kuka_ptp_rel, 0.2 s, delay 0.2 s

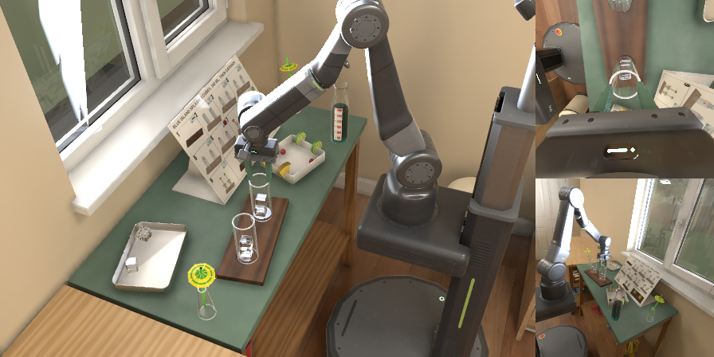R joints -26 28 101 0 52 106, 455 121 167, 0 0 -100, 98 18 0, 43. Torso joints 469. Base. Camera -104 1158 1220, 34 -66 -67, -91 -41 -6

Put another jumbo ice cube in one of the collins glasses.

PTP_REL {A1 -0.01, A2 -0.30, A3 -0.24, A4 0.00, A5 0.54, A6 0.01}
